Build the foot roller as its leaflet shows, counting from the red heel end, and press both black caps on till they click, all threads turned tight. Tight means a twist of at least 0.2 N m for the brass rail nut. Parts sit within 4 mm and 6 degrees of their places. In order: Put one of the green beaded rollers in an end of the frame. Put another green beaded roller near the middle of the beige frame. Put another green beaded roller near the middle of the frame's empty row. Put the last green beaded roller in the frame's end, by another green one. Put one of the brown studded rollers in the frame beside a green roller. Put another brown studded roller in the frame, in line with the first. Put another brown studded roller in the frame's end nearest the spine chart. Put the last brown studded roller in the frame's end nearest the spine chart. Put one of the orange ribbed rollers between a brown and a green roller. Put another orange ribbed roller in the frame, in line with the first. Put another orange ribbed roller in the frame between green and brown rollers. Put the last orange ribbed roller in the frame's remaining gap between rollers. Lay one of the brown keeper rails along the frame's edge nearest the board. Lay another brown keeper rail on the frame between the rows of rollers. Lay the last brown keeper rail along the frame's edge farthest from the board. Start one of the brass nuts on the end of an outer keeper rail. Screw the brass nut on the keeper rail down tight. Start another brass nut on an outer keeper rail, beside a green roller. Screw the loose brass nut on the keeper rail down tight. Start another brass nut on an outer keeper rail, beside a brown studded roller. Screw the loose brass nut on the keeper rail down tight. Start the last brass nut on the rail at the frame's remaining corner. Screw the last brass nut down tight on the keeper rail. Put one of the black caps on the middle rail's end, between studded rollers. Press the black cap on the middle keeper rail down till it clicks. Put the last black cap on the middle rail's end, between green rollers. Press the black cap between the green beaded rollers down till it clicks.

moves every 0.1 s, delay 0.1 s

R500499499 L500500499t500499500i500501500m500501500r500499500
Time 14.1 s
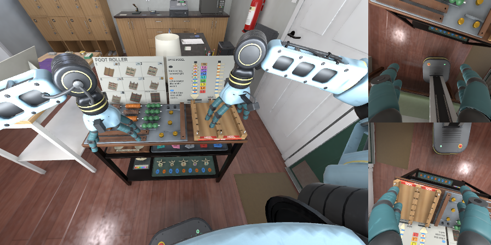C547 R541587332500600500405500470112t519434631i519566631m481566631r481434631e609544298 L449592312500600500595500530112t519566631i519434631m481434631r481566631e393548261 E483548

R501499498 L497500497500498500500t500488500i500512500m500512500r500488500
R502498496500501500500 L493501494500495500500
R503496494 L486503490500490500500t500489500i500511500m500511500r500489500
R504495493500502500500 L479505486500486500500t500489500i500511500m500511500r500489500
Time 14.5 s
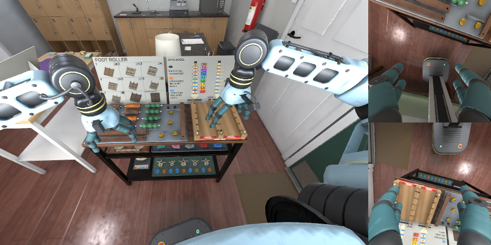C547 R542586332500600500404500470112t519434631i519566631m481566631r481434631e609545298 L447592311500600500594500535093t519554631i519445631m481445631r481555631e392549259 E483548

R504495493 L473506482500482500500t500489500i500511500m500511500r500489500
R504496493500502500500 L469507479500479500500t500489500i500511500m500511500r500489500
R505496493 L468508477500477500500t500489500i500510500m500510500r500489500
R506495492500502500500 L467508476500476500500t500489500i500511500m500511500r500489500
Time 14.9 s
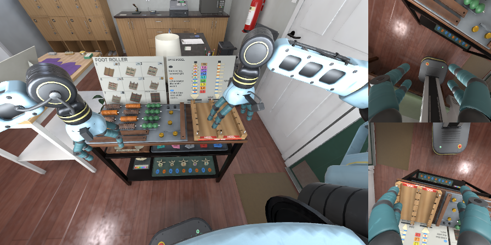C547 R544585330500600500404500472112t519434631i519566631m481566631r481434631e611545296 L438595305500600501583499555067t519541631i519457632m481457632r481543631e385550249 E483548

R508493490500503500500 L467508475500476500500t500489500i500511500m500511500r500489500
R509492489500503500500 L468508474499476500500t500489500i500511500m500511500r500489500
R510492488500503499500 L468508474499476501500t500495500i500510500m500510500r500490500
R510492488500503499500 L469508473499476501500t500496500i500505500m500505500r500495500
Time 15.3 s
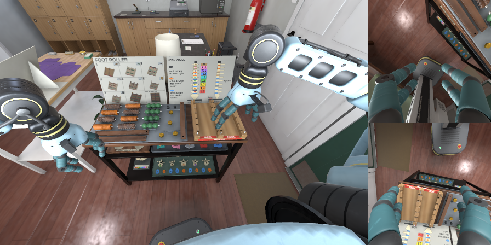C547 R547583327500600500403500475112t519434631i519566631m481566631r481434631e613546294 L426597297501600501564499577042t519528632i519469632m481469632r481530632e380553236 E483548

R510492488500504500500 L469508473499476501500t500497499i500503499m500503499r500497499
R510493488500503500500 L469508472500476500500t500492498i500509498m500509498r500491498
R510493489500503500500 L470508472500476500500t500499500i500502500m500502500r500498500
R509493490500503500500 L470508471500476500500
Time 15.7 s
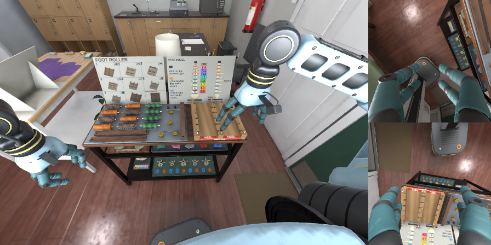C547 R550580323500600501402500480112t519434631i519566631m481566631r481434631e616547290 L415601286500600501537499593032t519524631i519476631m481476631r481524631e377554221 E483548

R507494491 L471508471499477500500
R507494491499502499500 L471508470499477500500i500499500m500499500
R507495492499502499500 L471508469499476501500
R507494492500503500500 L471508469499476501500
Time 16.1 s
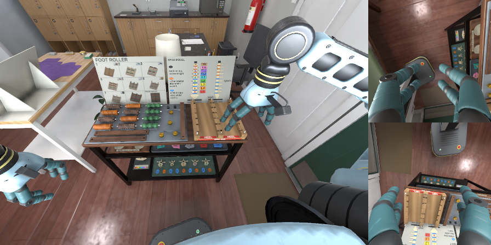C547 R552578320500600500402500482112t519434631i519566631m481566631r481434631e617548288 L406603278500600501513499599035t519526631i519474631m481474631r481526631e378556206 E483548

R507495492 L472508468499476501500
R506496493500502500500 L473508467500476500500
R504497495 L473508466500476500500e515503458
R503498496 L473508466500476500500e517504460
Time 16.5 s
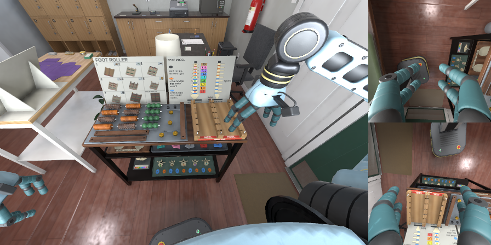C547 R554577318500600500401500484112t519434631i519566631m481566631r481434631e618549287 L396606267500600501485499599035t519526631i519474631m481474631r481526631e383556191 E483548

R502498497 L474508465499477501500e518504463
R502498497500501500500 L474508465499477501500e519502465
R503498497 L475508464499476501500e521501466
L475508463500476500500e522500468
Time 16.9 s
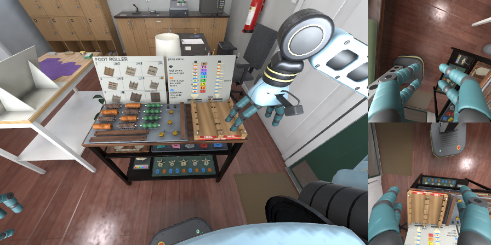C547 R555576318500600500401500485112t519434631i519566631m481566631r481434631e619549286 L387609256500600500458500591035t519526631i519474631m481474631r481526631e390556179 E483548

R502499498 L478507465500478500500e522500471
L480506469500481500500e520500476
L485505476499485501500e515500483
R501499499 L490503483499490501500e509500489
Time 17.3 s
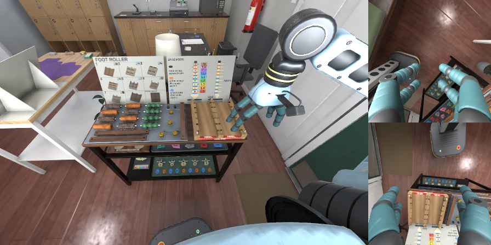C547 R555576318500600500401500485112t519434631i519566631m481566631r481434631e619549286 L380611245500600501438500578035t519526631i519474631m481474631r481526631e397556170 E483548

L494502490499494500500e506502495
L497500494500497500500e503501498
L499500497
hold
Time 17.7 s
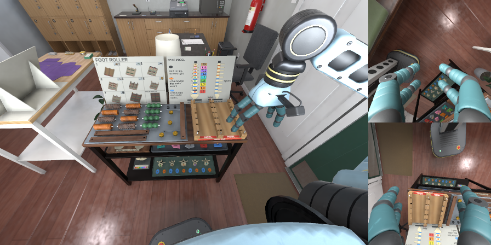C547 R555576318500600500401500485112t519434631i519566631m481566631r481434631e619549286 L378612242500600500434500575035t519526631i519474631m481474631r481526631e398557169 E483548

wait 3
R501500498
L501499499
hold
R501499499
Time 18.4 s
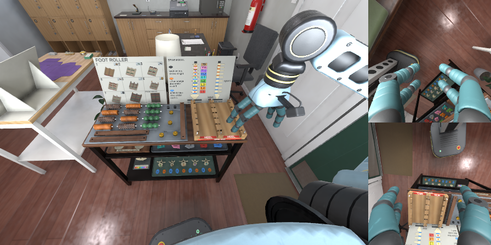C547 R556576317500600500401500485112t519434631i519566631m481566631r481434631e619549286 L378612242500600500434500575035t519526631i519474631m481474631r481526631e399557168 E483548

hold
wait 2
B501500499
B504498493
B511494481
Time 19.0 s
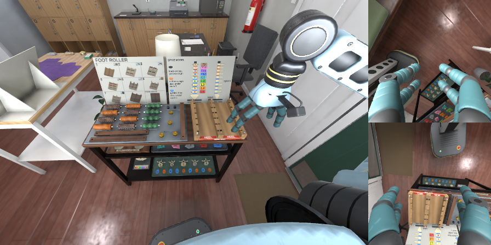C547 R556576317500600500401500485112t519434631i519566631m481566631r481434631e619549287 L379612243500600501434500575035t519526631i519474631m481474631r481526631e399557168 E483548

B519491469
B526487458
B532484447
B537481439
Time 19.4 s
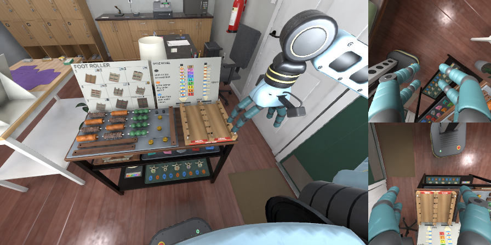C547 R556576317500600500401500485112t519434631i519566631m481566631r481434631e618549286 L379612243500600500434500575035t519526631i519474631m481474631r481526631e400557164 E483548

B540478432
B543476427
B545476425
B545476425
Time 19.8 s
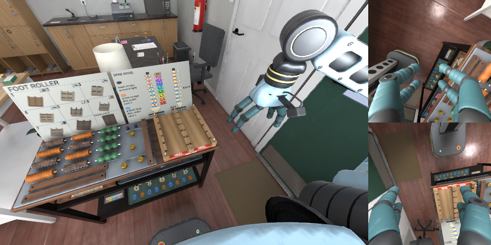C547 R556576317500600500401500485112t519434631i519566631m481566631r481434631e617549286 L378612242500600500434500575035t519526631i519474631m481474631r481526631e400557162 E483548

B543476426
B541478430
B538480436
B534482444
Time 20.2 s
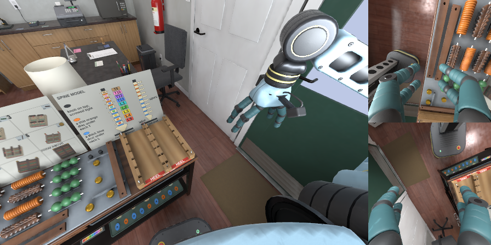C547 R556576317500600500401500485112t519434631i519566631m481566631r481434631e619549285 L378612242500600500434500575035t519526631i519474631m481474631r481526631e399557168 E483548

B528485453
B521489464
B514493476
B507497489
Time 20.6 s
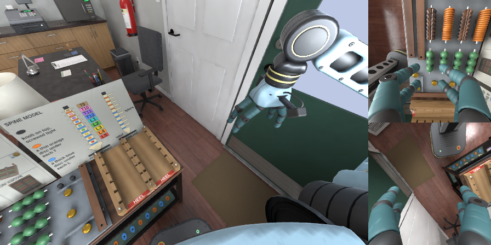C547 R556576317500600500401500485112t519434631i519566631m481566631r481434631e619549284 L378612242500600500434500575035t519526631i519474631m481474631r481526631e399557167 E483548

hold
hold
hold
hold
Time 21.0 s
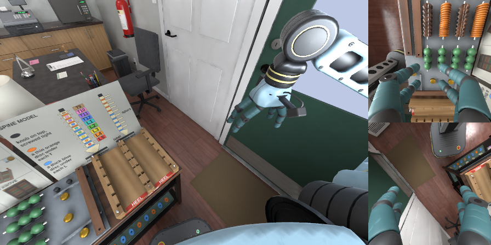C547 R556576317500600500401500485112t519434631i519566631m481566631r481434631e619549286 L378612242500600500434500575035t519526631i519474631m481474631r481526631e399557169 E483548

hold
hold
hold
hold
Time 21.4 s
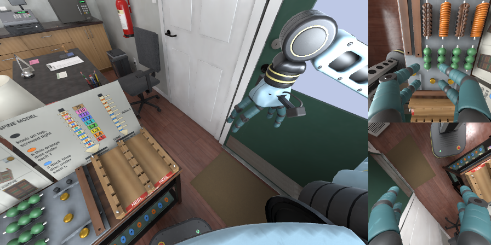C547 R556576317500600500401500485112t519434631i519566631m481566631r481434631e619549286 L378612242500600500434500575035t519526631i519474631m481474631r481526631e399557168 E483548

E511500
E536501
E570501
E601501
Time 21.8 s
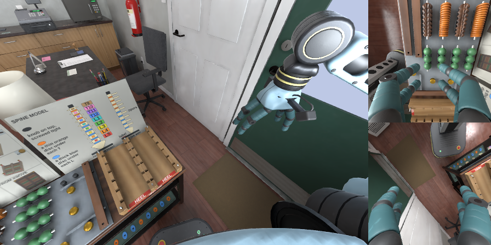C547 R566576310500600500400500498112t519434631i519566631m481566631r481434631e625549270 L381612258500600500444500583035t519526631i519474631m481474631r481526631e391557182 E490548

E623501
E629502
E620502
E597502
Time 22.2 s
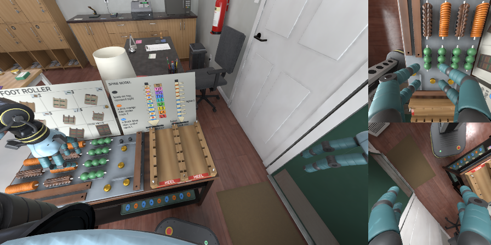C548 R599576262500600500416500555112t519434631i519566631m481566631r481434631e626549196 L417612323500600500500500600035t519526631i519474631m481474631r481526631e383557254 E524549

E562501
hold
hold
hold
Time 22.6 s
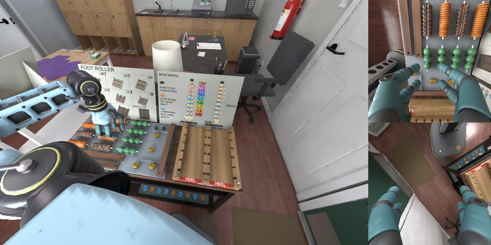C548 R603576246500600500426500567112t519434631i519566631m481566631r481434631e619549177 L432612335500600500515500599035t519526631i519474631m481474631r481526631e388557272 E533549

hold
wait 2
L500508498
L499518497
L499531495
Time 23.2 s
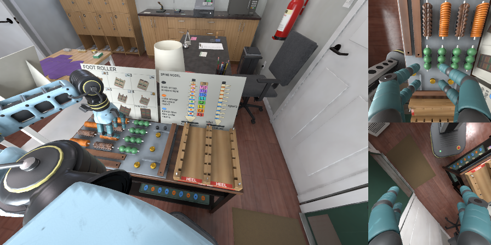C548 R603576246500600500426500567112t519434631i519566631m481566631r481434631e619549177 L433613335500600500516500599035t519526631i519474631m481474631r481526631e388557273 E533549

L498540493
L498543493e499500500
L498539493e500501502
L499528495e499501502
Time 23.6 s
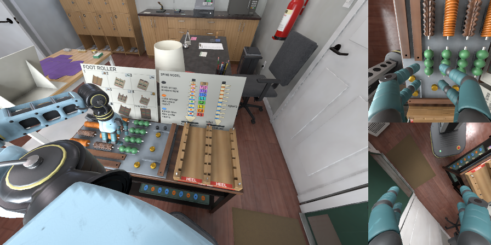C548 R603576246500600500426500567112t519434631i519566631m481566631r481434631e619549177 L432626333500600500516500599035t519526631i519474631m481474631r481526631e388556273 E533549

L499518496e500500502
L500510498e500500502
Le501502500
hold
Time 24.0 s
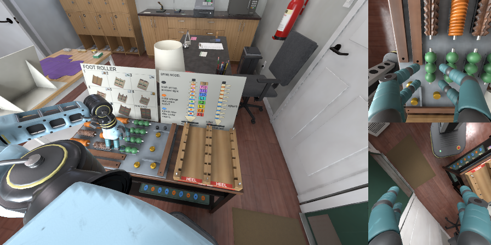C548 R603576246500600500426500567112t519434631i519566631m481566631r481434631e619549177 L432633332500600500516500599035t519526631i519474631m481474631r481526631e388556273 E533549

hold
hold
hold
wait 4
L503510499
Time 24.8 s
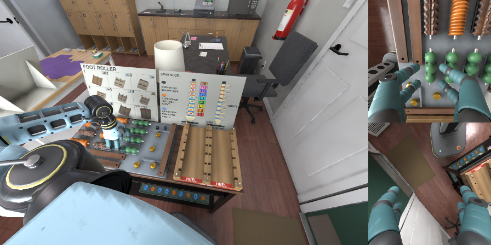C548 R603576246500600500426500567112t519434631i519566631m481566631r481434631e619549177 L432633333500600500516500599035t519526631i519474631m481474631r481526631e388557273 E533549

L506521499500499500500
L507530499
L506532499
L504526499
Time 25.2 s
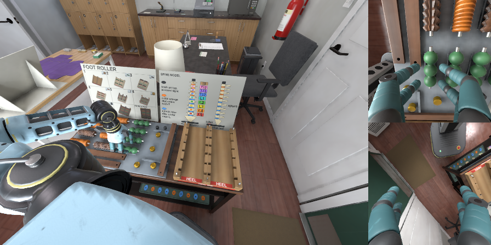C548 R603576246500600500426500567112t519434631i519566631m481566631r481434631e619549177 L434641332500600500515500599035t519526631i519474631m481474631r481526631e389557278 E533549

L501519499
L500511499
hold
L500502499
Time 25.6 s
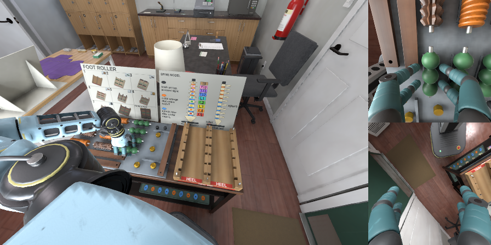C548 R603576246500600500426500567112t519434631i519566631m481566631r481434631e619549177 L434647333500600500515500599035t519526631i519474631m481474631r481526631e390557281 E533549

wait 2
Lt500495500i500505500m500505500r500494500
hold
Lt500494500m500505500r500494500
Lt500494500i500505500m500505500r500494500
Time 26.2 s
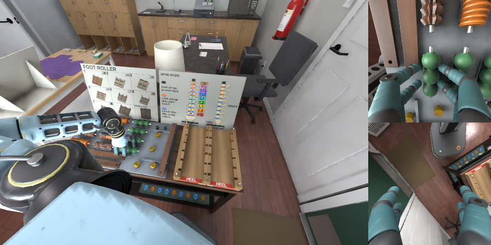C548 R603576246500600500426500567112t519434631i519566631m481566631r481434631e619549177 L434647332500600500515500599027t519521631i519477631m481478631r481521631e389557282 E533549

Lt500494500i500505500m500505500r500499500
Lt500500499m500505500
L499500499500501500500i500505500m500500499
L500498499t500497499i500501500m500502499r500497499
